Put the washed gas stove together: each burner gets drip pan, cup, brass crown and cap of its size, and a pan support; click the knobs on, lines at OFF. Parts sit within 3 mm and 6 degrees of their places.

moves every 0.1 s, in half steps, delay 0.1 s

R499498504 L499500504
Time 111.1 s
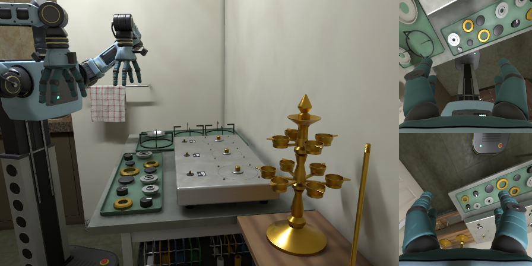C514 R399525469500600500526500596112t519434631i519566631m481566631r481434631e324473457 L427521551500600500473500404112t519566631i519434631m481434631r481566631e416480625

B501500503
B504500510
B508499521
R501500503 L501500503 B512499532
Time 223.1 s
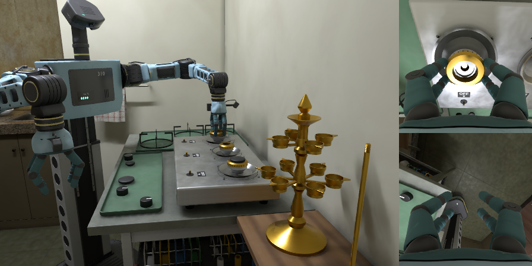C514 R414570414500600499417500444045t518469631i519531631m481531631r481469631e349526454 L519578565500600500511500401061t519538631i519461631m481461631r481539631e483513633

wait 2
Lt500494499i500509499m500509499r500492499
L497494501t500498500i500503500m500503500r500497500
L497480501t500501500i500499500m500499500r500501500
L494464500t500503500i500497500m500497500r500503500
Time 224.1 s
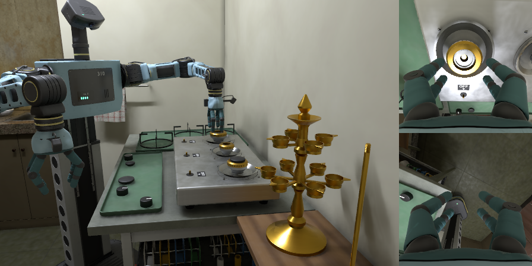C514 R414570414500600499417500444045t518469631i519531631m481531631r481469631e349526454 L514572564500600500511500401073t519545631i519455631m481455631r481544631e483512634

L342514469502516501500
L332526467499518502500e503498491
L326532465499520502500
L326536465499522502500
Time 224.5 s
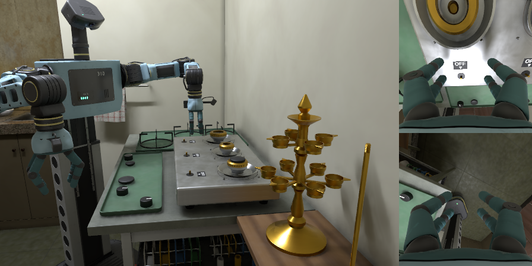C514 R414570414500600499417500444045t518469631i519531631m481531631r481469631e349526454 L491574559501600500503500400076t519546631i519454631m481454631r481546631e482512635

L326538465499522502500
L326538465499524504500
L326538465499522504500e516500396
L325538467499522504500
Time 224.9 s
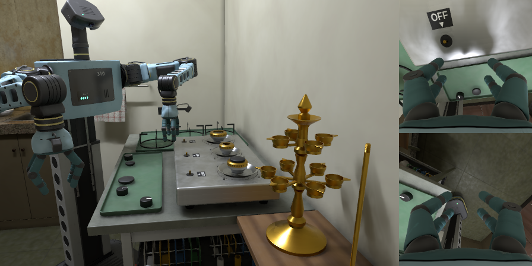C514 R414570414500600499417500444045t518469631i519531631m481531631r481469631e349526454 L465580553501600500491501400076t519546631i519454631m481454631r481546631e485512627

L325540467499520502500
L331544469501518503500
L349546471499516504500
L373548477
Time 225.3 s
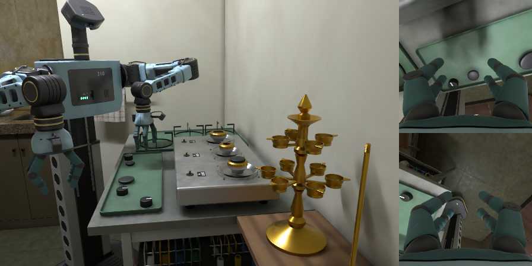C514 R414570414500600499417500444045t518469631i519531631m481531631r481469631e349526454 L439586547501600501480501402076t519546631i519454631m481454631r481546631e486512606

L408548484499506504500
L439544492
L467536498
L483524501
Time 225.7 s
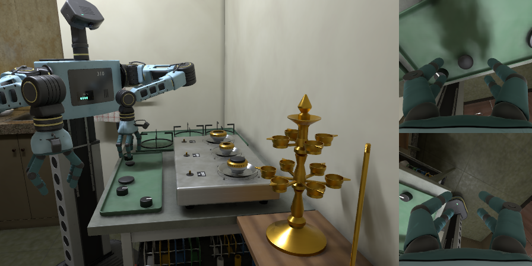C514 R414570414500600499417500444045t518469631i519531631m481531631r481469631e349526454 L425593544500600501477501403076t519546631i519454631m481454631r481546631e483517589

L493514502
hold
hold
hold
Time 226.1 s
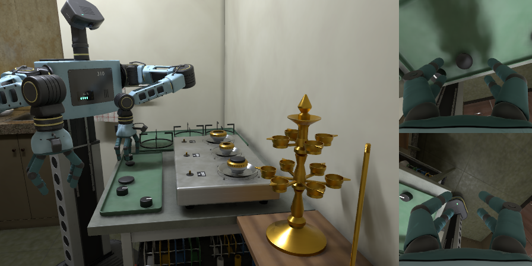C514 R414570414500600499417500444045t518469631i519531631m481531631r481469631e349526454 L424596544500600501477500403076t519546631i519454631m481454631r481546631e482519587

hold
hold
hold
L501500504
hold
hold
L501500503
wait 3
L501504504t500488500i500511500m500511500r500489500
L503508505
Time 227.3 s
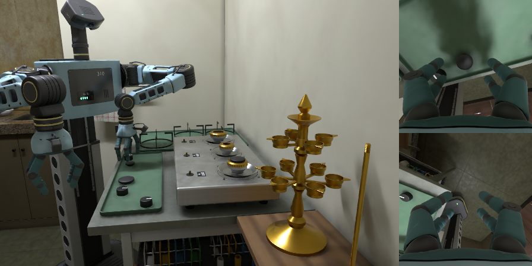C514 R414570414500600499417500444045t518469631i519531631m481531631r481469631e349526454 L424596544500600501477500403075t519546631i519454631m481454631r481546631e483520588

L503514505t500488500i500511500m500511500r500489500e500500500
L504520506498502499500t500488500i500512500m500512500r500488500
L503524503t500499500i500502500m500502500r500498500
L503526505t500495500i500508499m500508499r500492499
